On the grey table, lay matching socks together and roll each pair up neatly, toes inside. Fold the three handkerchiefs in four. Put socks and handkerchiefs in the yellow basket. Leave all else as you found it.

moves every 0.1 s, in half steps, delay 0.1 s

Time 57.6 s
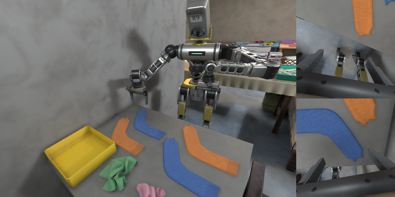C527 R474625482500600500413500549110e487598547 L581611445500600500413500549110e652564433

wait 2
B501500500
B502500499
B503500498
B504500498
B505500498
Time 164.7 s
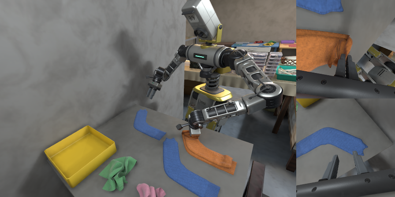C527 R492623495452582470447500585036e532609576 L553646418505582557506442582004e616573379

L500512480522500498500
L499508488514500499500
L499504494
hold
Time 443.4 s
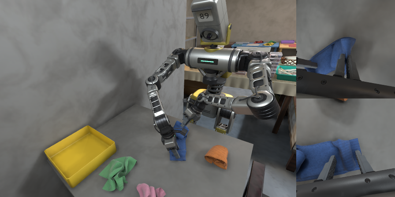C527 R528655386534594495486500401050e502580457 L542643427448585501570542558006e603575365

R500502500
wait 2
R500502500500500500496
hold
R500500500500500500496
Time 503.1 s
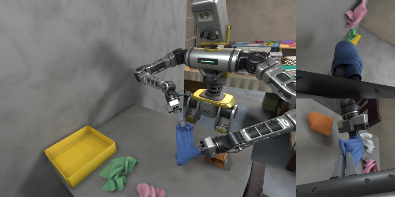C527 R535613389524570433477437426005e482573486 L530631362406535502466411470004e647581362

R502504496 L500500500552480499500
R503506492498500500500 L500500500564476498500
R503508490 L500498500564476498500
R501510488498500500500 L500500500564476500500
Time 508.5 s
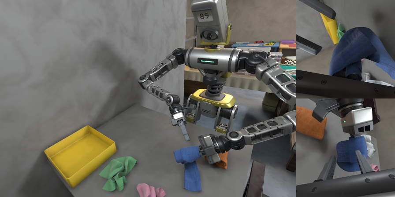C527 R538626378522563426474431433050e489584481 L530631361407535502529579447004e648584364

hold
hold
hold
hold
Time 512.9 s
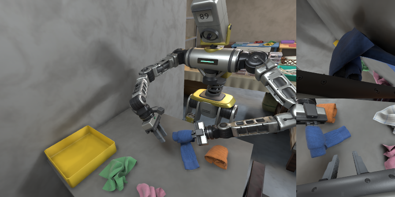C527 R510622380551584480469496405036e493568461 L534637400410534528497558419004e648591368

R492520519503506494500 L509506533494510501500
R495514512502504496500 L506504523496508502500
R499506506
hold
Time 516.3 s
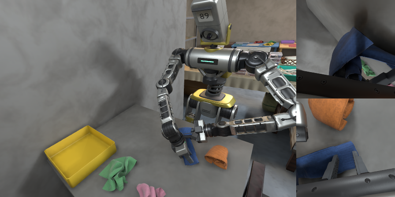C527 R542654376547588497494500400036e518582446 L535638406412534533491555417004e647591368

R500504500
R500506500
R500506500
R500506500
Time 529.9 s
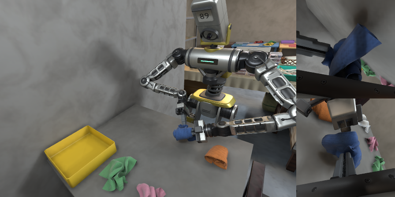C527 R542635415490553416454422457003e490594502 L536639406412535533490554416004e647591368

R506514501504500498500 L500498500465514513500
R508518499 L500498500464514515500
R508522497 L500500500464514515500
R508522497504498500500 L500500500465514513500
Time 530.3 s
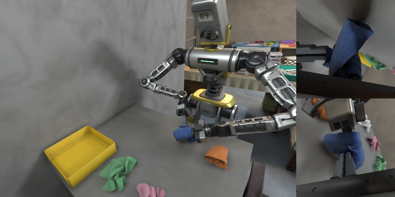C527 R543637415490553416453423457003e491595502 L536638406412534533478532408004e647591368

R509520495 L498498500465514513500
R507520493 L498498500464514515500
R507518495 L500498502464516515500
R504514496 L500496502467514513500
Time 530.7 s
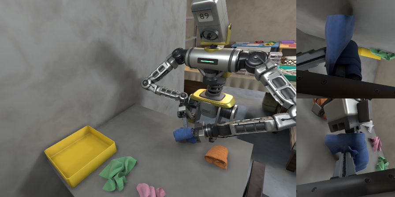C527 R545640414490554416453423456004e492597500 L536639406412535533465500406004e647592368

L498498502479508508500
hold
L500498502
hold
hold
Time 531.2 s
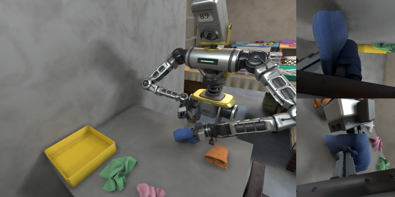C527 R545641413490554416453423456004e493597500 L536639406412535533461486409004e647592368

hold
hold
hold
R500500500500500500500
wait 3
R500504498502500500522
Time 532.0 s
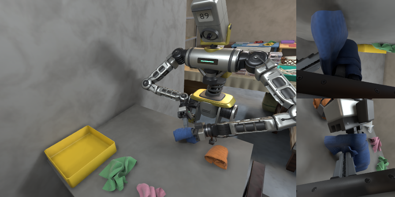C527 R545640414489553416453423457003e493598500 L536639406412534533461486409004e647591368

hold
hold
hold
hold
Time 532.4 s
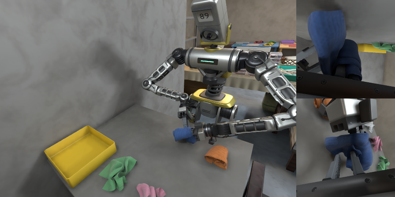C527 R545641414489554416453423457025e493598500 L535638406412534533461487409004e647591368

hold
hold
hold
R500502500502498500500
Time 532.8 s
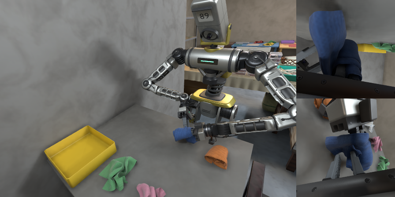C527 R545641414489554416453423456025e493598500 L535638406412534533461487409004e647591368

R500502502504498498500
R501500508504498498500
R502498516504498498500
R504496520506498499500
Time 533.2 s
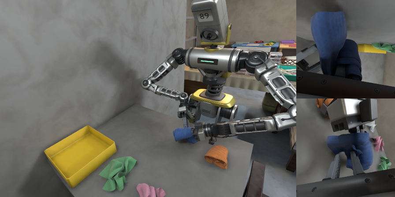C527 R546641415491556417453424454025e492597501 L535638406412534533461487409004e647591368

R504496520506498499500
R503496514
R501498510502498500500
hold
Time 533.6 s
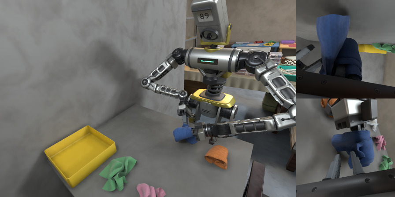C527 R546640419492559419453427451025e491596503 L536638407412534533461487409004e647591368

hold
hold
hold
hold
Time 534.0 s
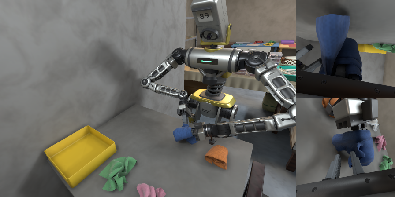C527 R546640419493559420453427450025e491596503 L536638407412534533461487409004e647591368

hold
hold
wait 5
R500496502500500500482
R498490504
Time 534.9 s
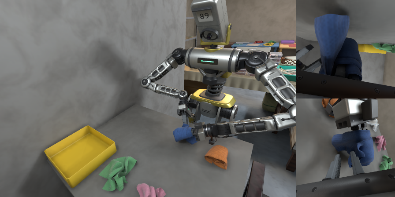C527 R546640419493559419453427451025e491596503 L536638406412534533461487409004e647591368

R492480503
R488472503498502500500
R488472501
R490474499498500500500
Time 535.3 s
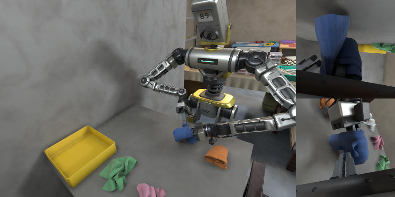C527 R545636420492558419453426451005e490594504 L536638406412534533461487409004e647591368

R489474493
R487474487e489480489
R486480483e489482485
R486488479e493486485
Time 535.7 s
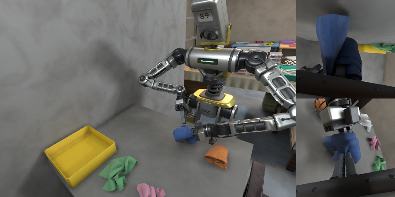C527 R542630418492558419453426452005e488590504 L536638407412534533461487409004e647591368

R490502477
R498516478
R505524486
R508526497
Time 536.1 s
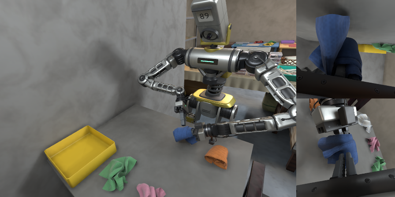C527 R541631413492558419453426452005e487589501 L536638406412534533461487409004e647591368

R512528503
R514528503
R512530501
R510530499
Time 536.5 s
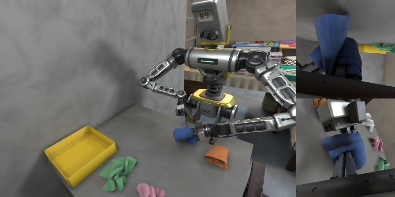C527 R543637414492558419453426452005e490593500 L536638407412534533461487409004e647591368

R510530497
R511530495
R511534493e513514487
R511536493
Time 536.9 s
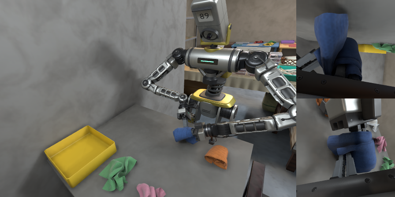C527 R545644413492558419453426452005e492597500 L536638406412534533461487409004e647591368

R511532493
R509528495
R506516501
R505506509502500498500
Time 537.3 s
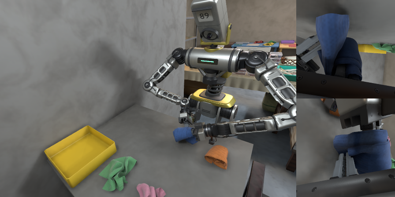C527 R547651411492558419453426452005e495600498 L536639407412534533461487409004e647591368

R506500521504498498500
R505498531
R503498528504500500500
R502498518
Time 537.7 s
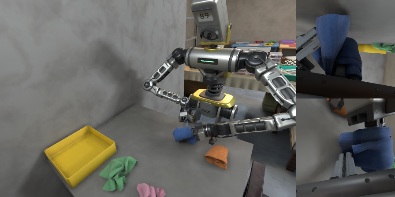C527 R548651416494560420453427450005e495600500 L536638407412534533461487409004e647591368

R499498508
hold
R500500500
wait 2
R499494506502498498540
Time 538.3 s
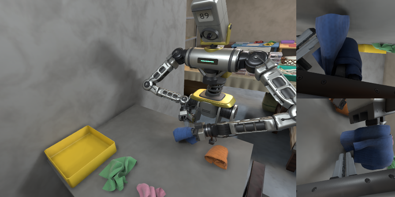C527 R549650418493560421453428449005e495600502 L536638407412534533461487409004e647591368

R497488514504498496540
R492478521506496497540
R489468527511494495540e471462511
R485464527515494493540e467452509
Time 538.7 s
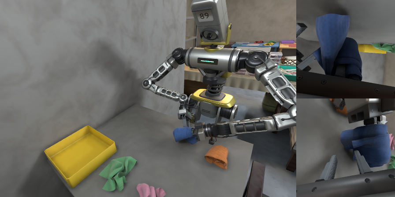C527 R548648421496563422452430446054e493597504 L536638407412534533461487409004e647591368

R480462520517494494514e467448505
R477458512519492494500
R473454505521492492500
R470452499523492492500
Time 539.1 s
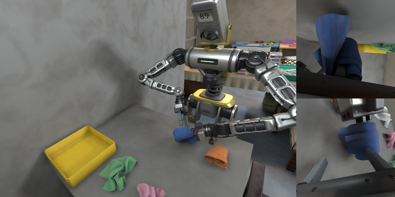C527 R544639425503572430452439436097e485586505 L536638406412534533461487409004e647591368

R468456495523490492500
R471464491523490490500
R473472485525492490500
R476480478525492490500
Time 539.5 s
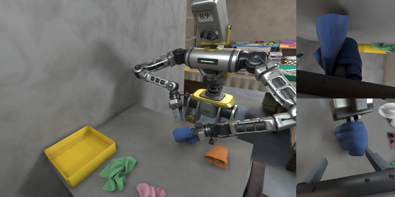C527 R537630424512582443454454424097e479570503 L536638406412534533461487409004e647591368

R477488472525492490500
R477492468523492490500
R477494466523490490500e502468456
R483498470521492492500e507478454
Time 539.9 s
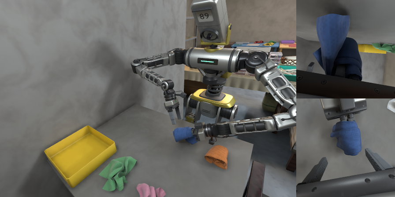C527 R532627418520589460457471415097e478560496 L536638406412534533461487409004e647591368

R492506477519492492500e508488457
R504524482515494493500e510508461
R510542485511496495500
R513550487508498497500
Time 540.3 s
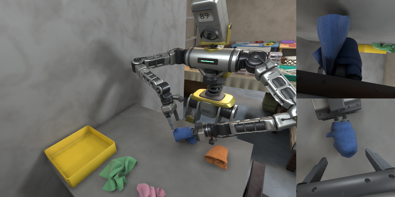C527 R530627413527592473460485409097e480557487 L536639407412534533461487409004e647591368

R515550487
R515548487502500500500
R513544491
R511534495
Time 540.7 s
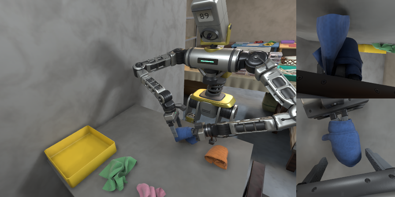C527 R533639410529593478461490408097e482564480 L536638407412534533461487409004e647591368

R506520497
R502508498
R500502500
hold
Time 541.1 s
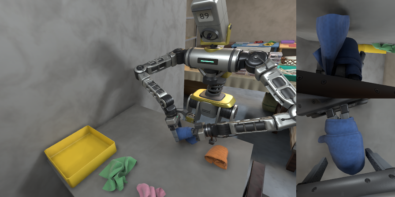C527 R534644409529593478461490408097e484567479 L536638406412534533461487409004e647591368

hold
R500500498500500500496
R500502498
R500504496500498500496
R501504492
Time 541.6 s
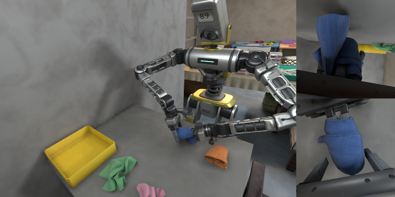C527 R535644409529593478461490408093e484567478 L536638407412534533461487409004e647591368

R501504492500500502496
R501504494
R500504496500500500496
R500502496
